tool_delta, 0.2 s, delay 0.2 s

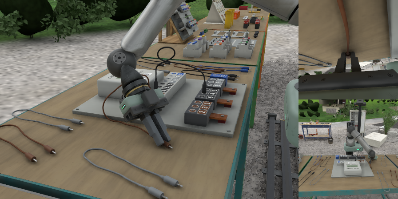R 27 354 673, 45 70 -55, 77 0 63, 12. Base. Camera 1170, 0 35 94, 100 1 0

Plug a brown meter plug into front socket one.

R493501492499504502488
